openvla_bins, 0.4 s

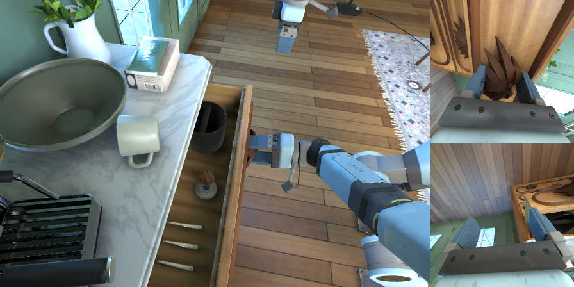R 198 -304 719, -5 60 80, -17 78 -60, 94. L 106 17 689, -97 -5 22, -14 -62 -77, 60. Camera 624, 4 -60 -80

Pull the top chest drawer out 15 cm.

128 128 128 128 128 128 255 131 125 122 128 128 128 135
